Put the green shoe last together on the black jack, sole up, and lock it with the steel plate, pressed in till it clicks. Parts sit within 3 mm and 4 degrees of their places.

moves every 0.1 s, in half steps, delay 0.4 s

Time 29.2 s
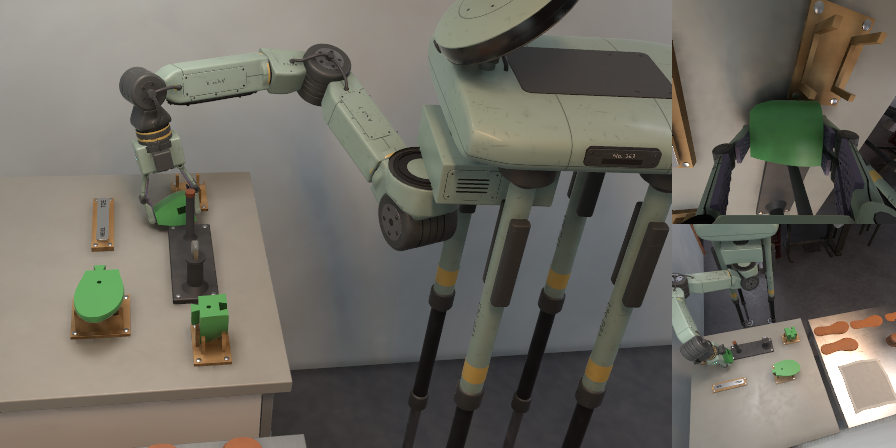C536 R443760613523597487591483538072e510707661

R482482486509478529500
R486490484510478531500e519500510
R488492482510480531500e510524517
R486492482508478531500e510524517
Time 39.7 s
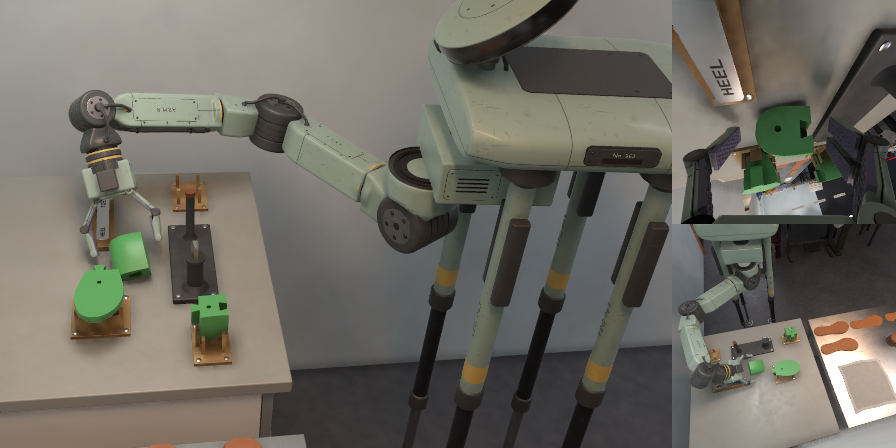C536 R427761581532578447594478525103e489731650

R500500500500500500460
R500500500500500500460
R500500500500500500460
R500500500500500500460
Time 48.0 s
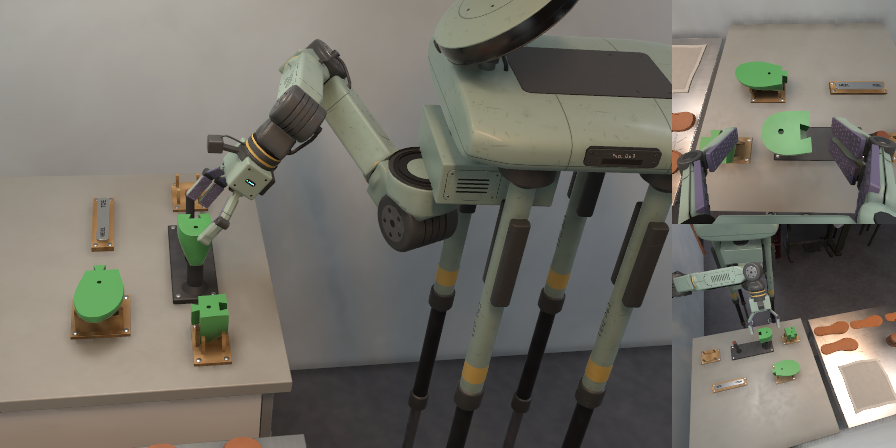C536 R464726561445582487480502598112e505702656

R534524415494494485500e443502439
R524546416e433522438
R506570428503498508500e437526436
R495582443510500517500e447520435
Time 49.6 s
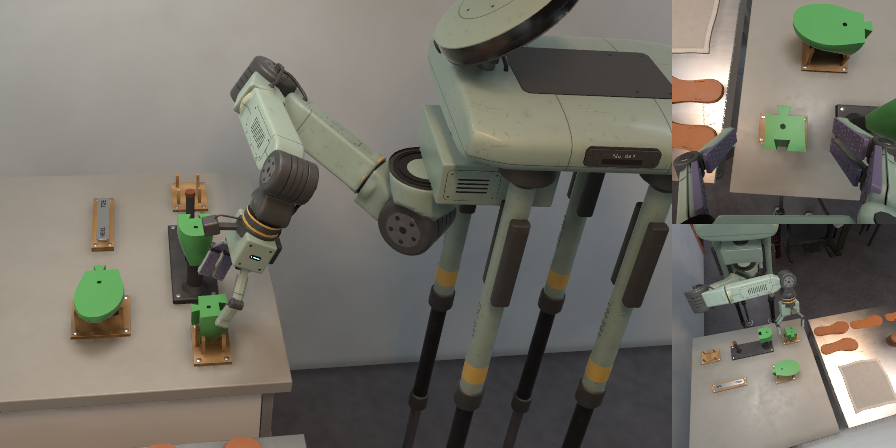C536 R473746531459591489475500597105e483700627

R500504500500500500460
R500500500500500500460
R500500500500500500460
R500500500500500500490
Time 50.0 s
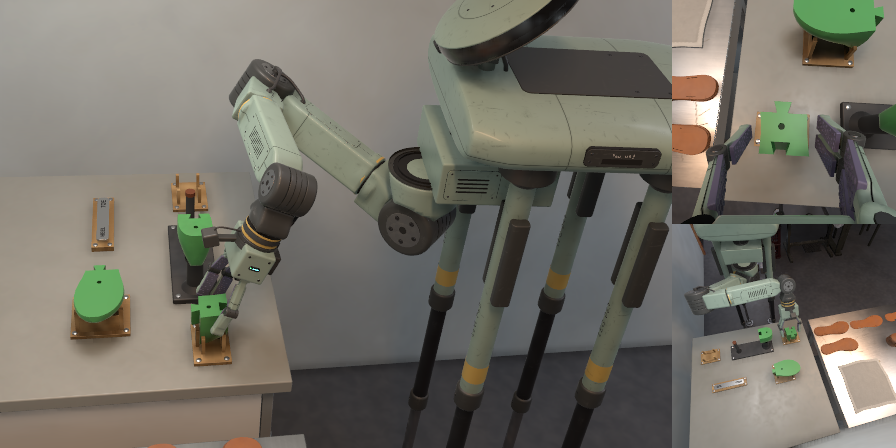C536 R473751532459591489475500597070e482702627

R500500500500500500490
R500500500500500500490
hold
hold
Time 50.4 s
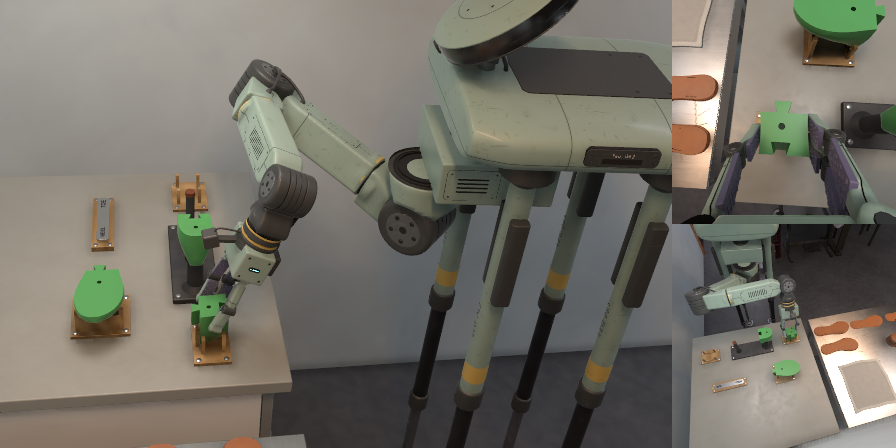C536 R473751532459590489475500597055e482702627

R500476500
R500452500500498500500
R500428502500492496500
R500416504501484494500
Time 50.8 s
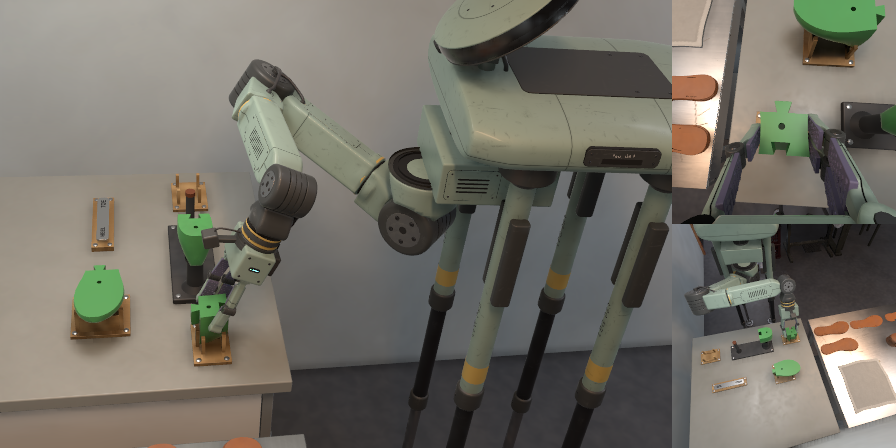C536 R473751532459590489475500597054e482702627

R499420508503474492500e503502508
R497432512503466494500e497516510
R494440517505462495500
R491444525508462499500
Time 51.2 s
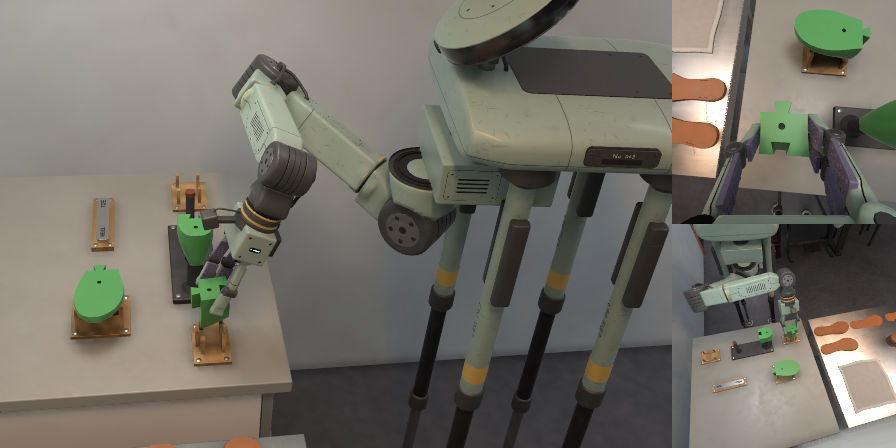C536 R473737532462592487469501595054e484699628

R490446533512464503500
R487450539513464508500
R485458543515464510500e514496520
R485466545517466510500e527480527
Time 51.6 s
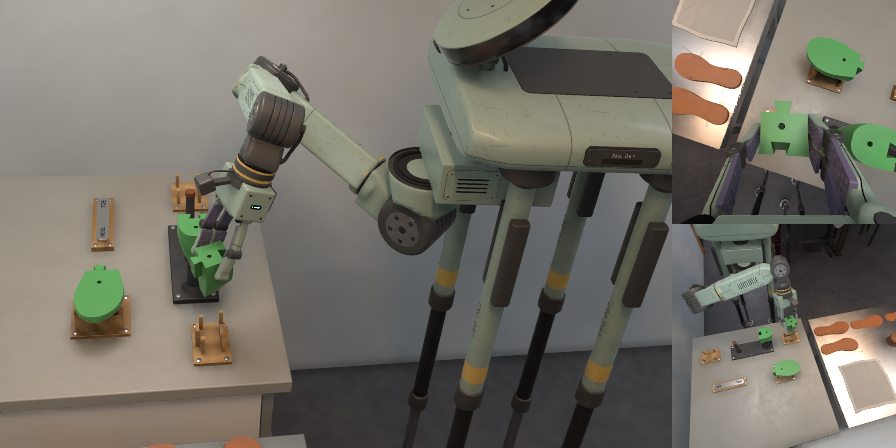C536 R471723536469593482446499584054e484702630

R484470549519466508500e529482530
R484474552519466508500e531486532
R481482556519466508500e534490536
R481486556517466506500e530496536
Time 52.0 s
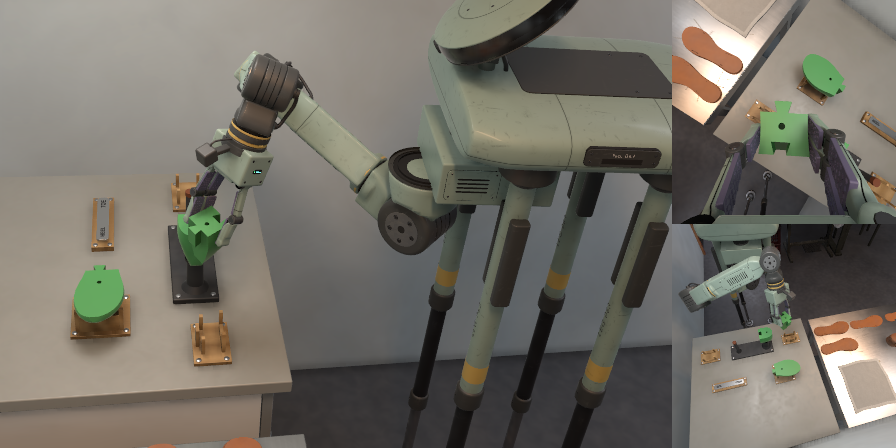C536 R468714545468593483426487566054e487700634

R481492558516464504500e532500538
R481496558514462500500e530508540
R481502556507464495500e532510540
R484506550501464488500e526518537
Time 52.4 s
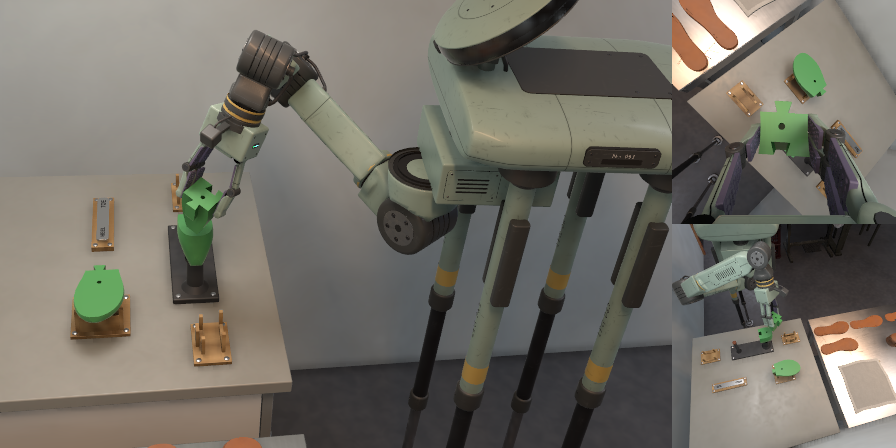C536 R465710556467593487413475543054e493698641

R484510549496466483500e524522535
R487512543492466483500e517528530
R487514539486468482500e519524528
R490518535484470482500e523516527
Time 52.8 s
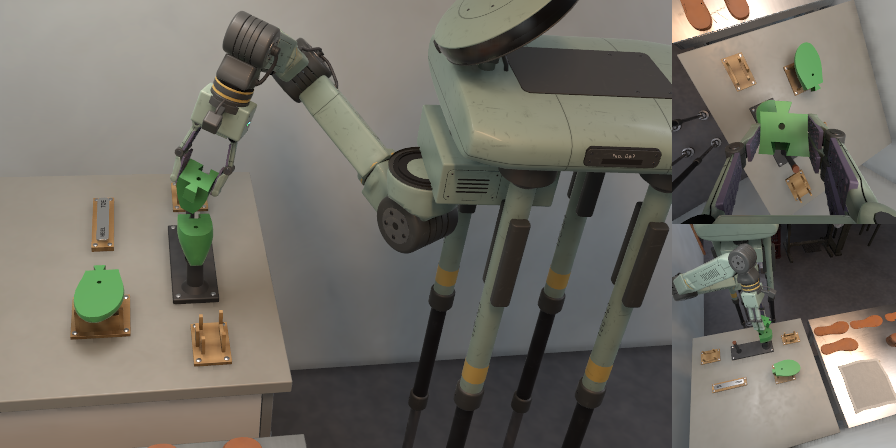C536 R461710568474595484404477517054e500701650

R490522533482470482500e517522524
R491528527482470482500e510526519
R493540511484476486500e504526515
R496546496485482488500e497536512
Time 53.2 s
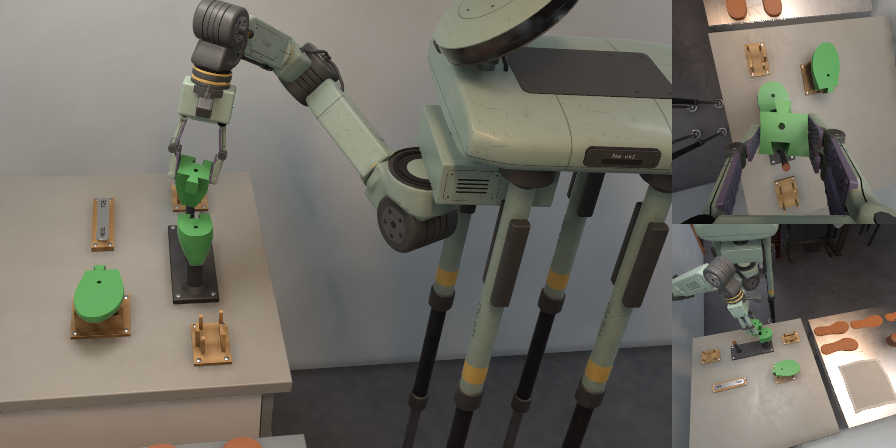C536 R458713576492596472401490495054e504706656

R499530492491490493500e493526505
R500512498
hold
hold
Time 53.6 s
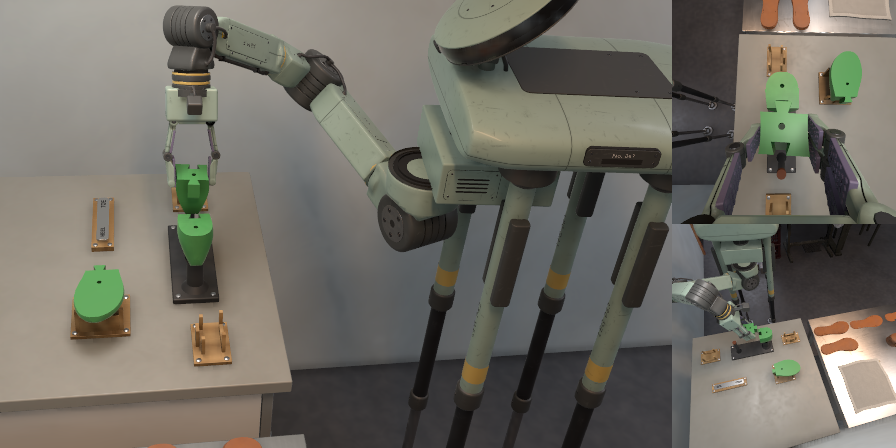C536 R456721579509591460403499478054e505712660

R501506492500498500500
R504514484
R504518486
R503516494
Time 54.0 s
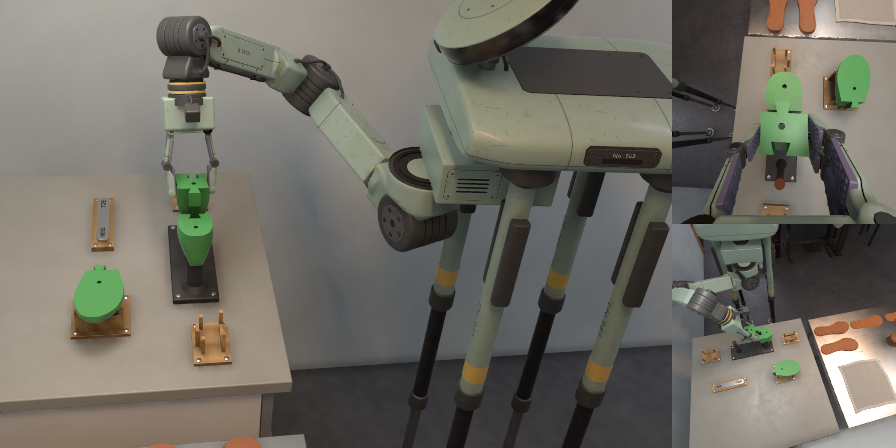C536 R456723579510591459403500476054e504713660

R500518498
R500522500
R500526500
R500526500
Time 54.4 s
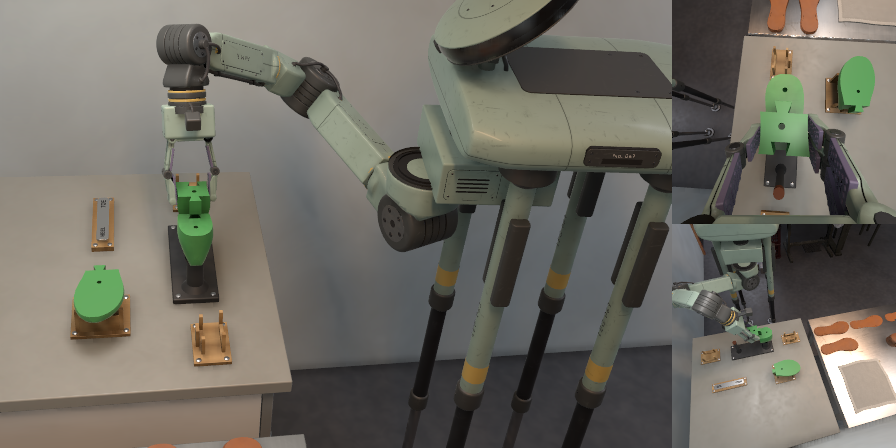C536 R457726576511591459403500475054e503715660

R500524500
R500520500
R500514502
hold
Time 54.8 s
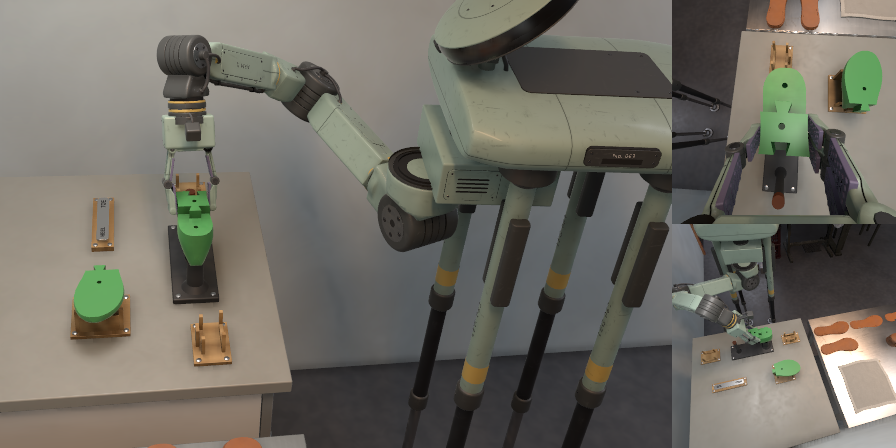C536 R457731576511590459403500475054e504718661

R500502500
hold
R500502500502500500540
R500500500502500500540
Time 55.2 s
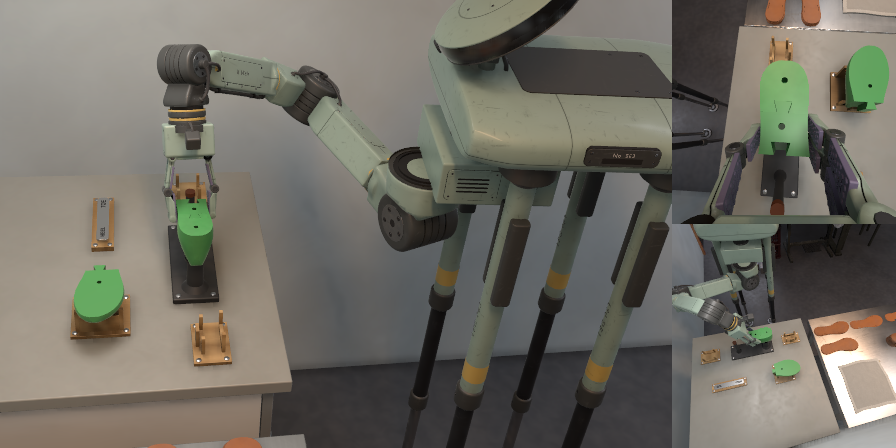C536 R457734576511590458403500475054e504720662

R500498500500500500540
R500496500500500500540
R500494500500500500540
R500478500502500500540
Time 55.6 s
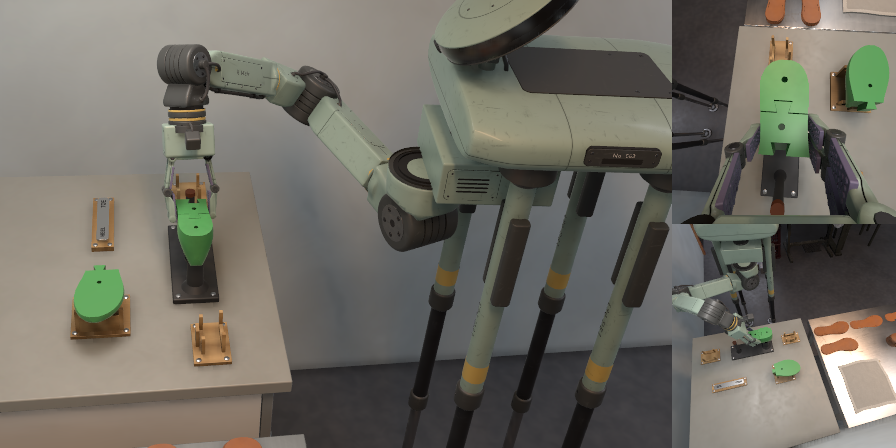C536 R457734576511591459403500475060e504720662

R498460498504502502535
R493446493511504511500
R486442486520506520500
R480450480523508527500
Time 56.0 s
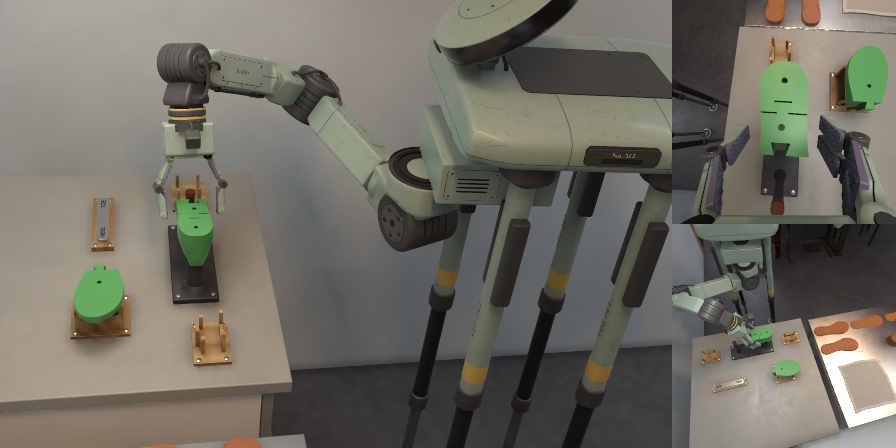C536 R457732576511591459403500475094e504719661

R475462473525508531500
R469476468522508533500
R464484464520508533500
R459492457518510534500e480470461
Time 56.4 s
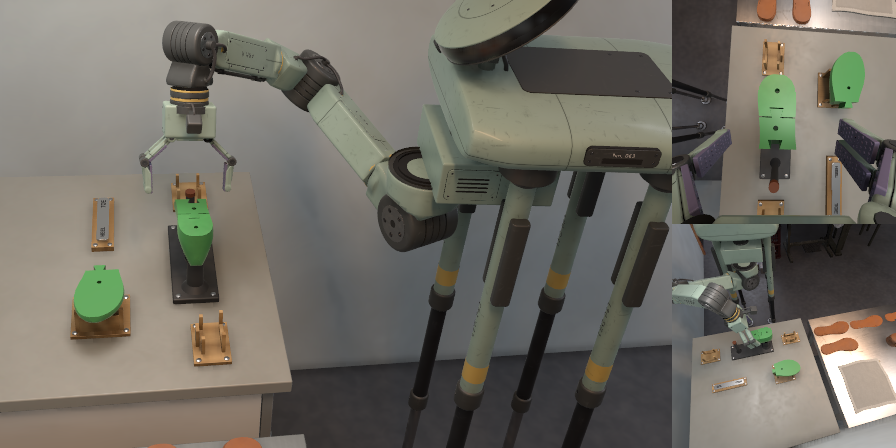C536 R454721574497595470403491479120e503706656

R452500446514510534500e455498454
R441518435505510523500e437522450
R434534426497508510500e438522444
R434548424490506497500
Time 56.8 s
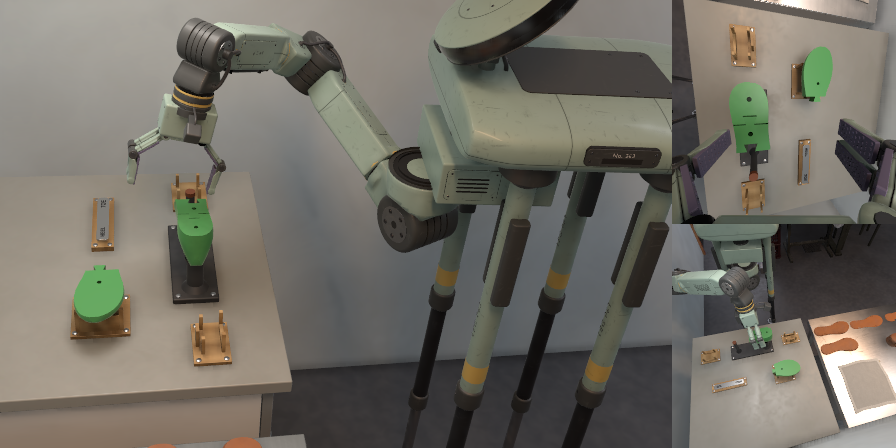C536 R447717566473595486406470482120e502695648

R444556429487504486500
R456560445491502477500
R467560458492502467500
R476560467496502461500
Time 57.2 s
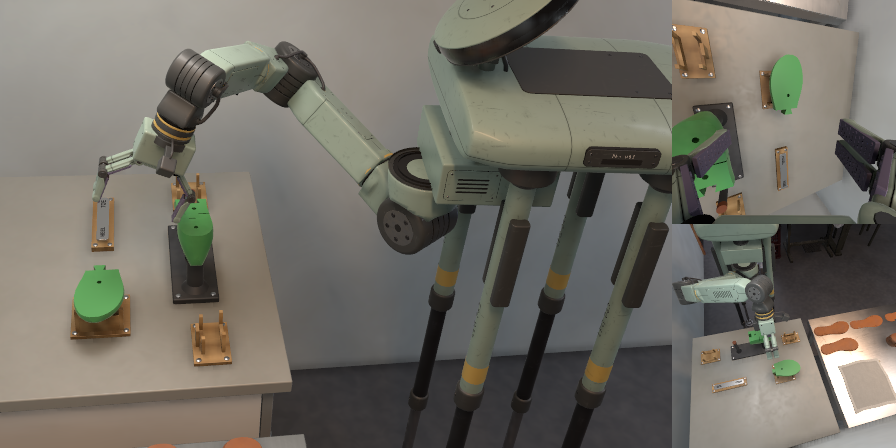C536 R434723551464593488408463488120e489699636

R479566471500502462500e462528443
R486568480503502472500e474524461
R491566489502502482500
R496542496501502490500
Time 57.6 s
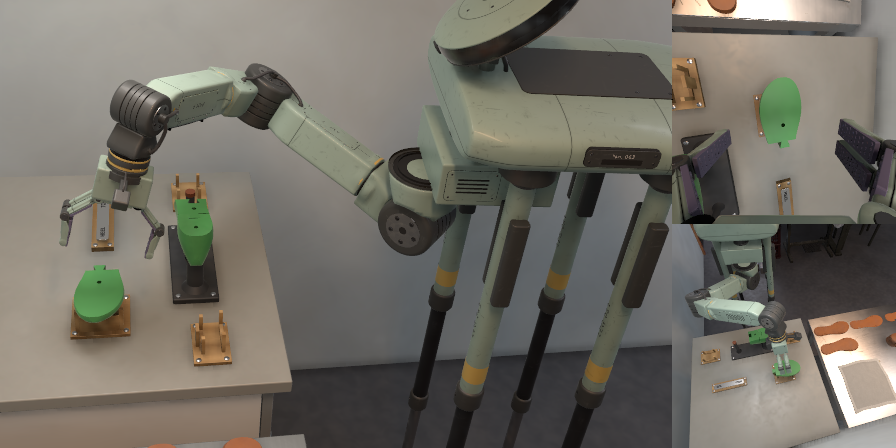C536 R426736541486598484402484491120e479706624

R498516498
hold
hold
R500514502500500500460
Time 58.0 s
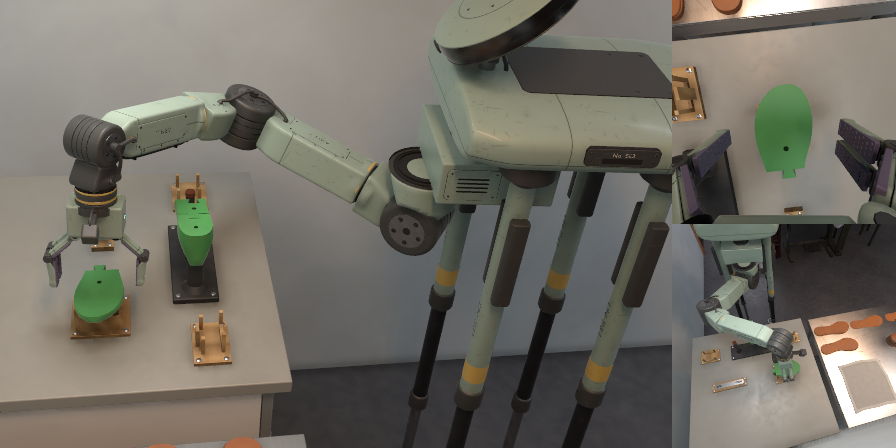C536 R424748538501599486400500492120e474711617

R500528502500500500460
R500528502500500500460
R500516500500500500460
R502506500500500500460
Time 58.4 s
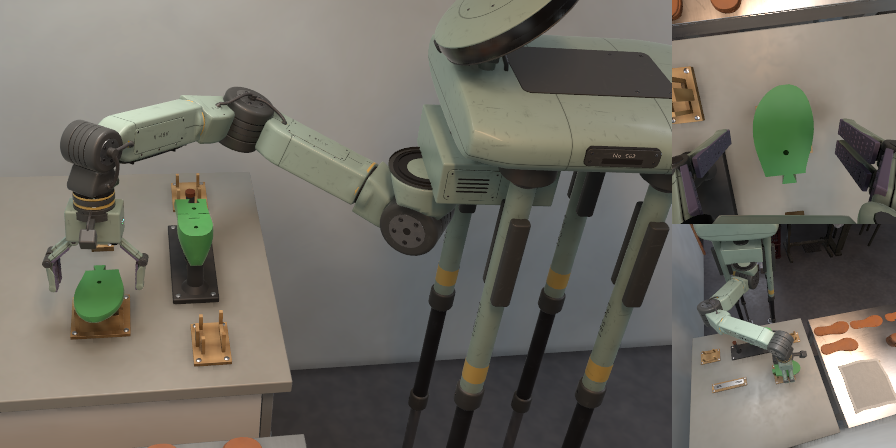C536 R424749538501599486400500492120e474712618

R500502500500500500460
R500500500500500500460
R500500498500500500460
R500500500500500500460
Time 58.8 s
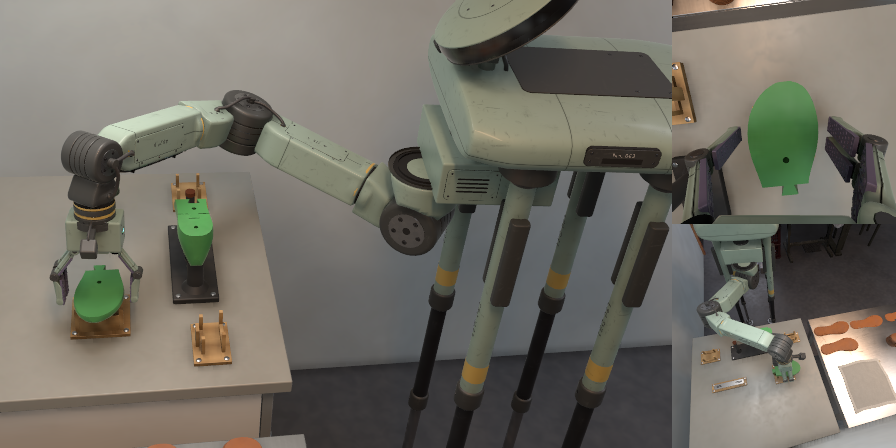C536 R424754538501599486400500492092e474714619

R500500500500500500490
R500500500500500500490
R500500500500500500490
hold
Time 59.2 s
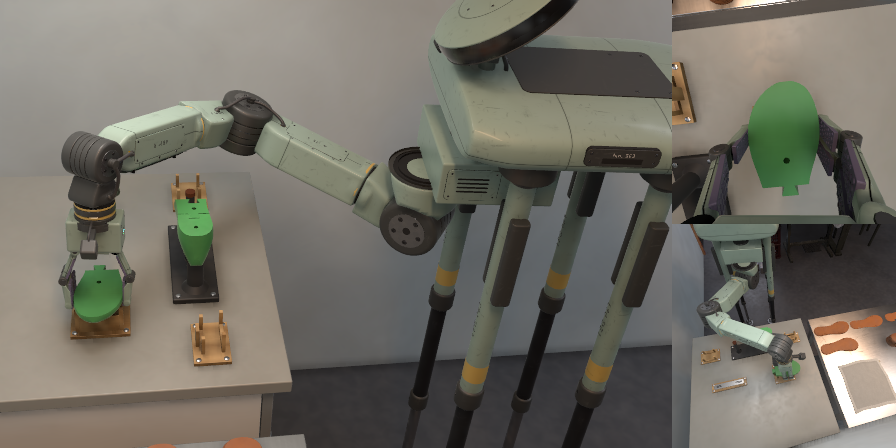C536 R424754538501599486400500492076e474714619

R500496500
R500478500
R500456502500502500500
R497440512502512504500
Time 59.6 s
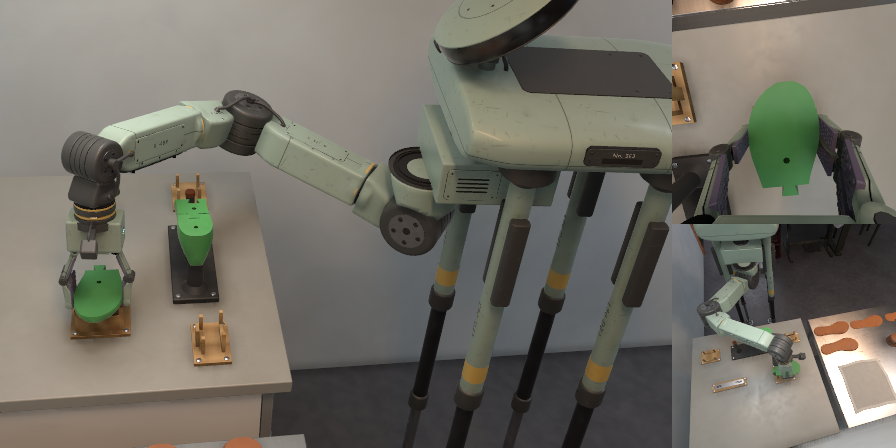C536 R424754538501599486400500492075e474714619

R495438524501524506500
R495450528501532506500
R499464526501536508500
R501474524501538510500
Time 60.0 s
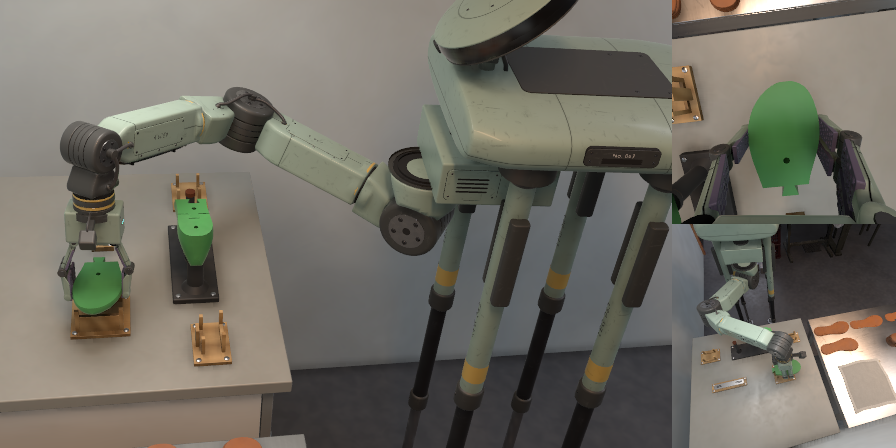C536 R424746539500599486400499496075e475710618

R503476525499538510500
R503476527497538512500
R503478527497536512500e519494530
R503478529495536511500e513508530
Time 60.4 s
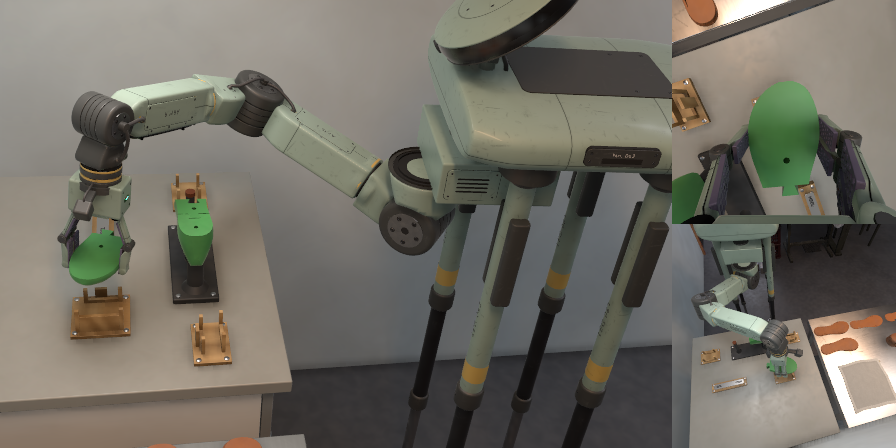C536 R424738544491599488402493521075e479703623

R503480529495536509500e515504530
R505480529493536511500
R507480527493536511500e519500530
R505482529491536511500e513514530
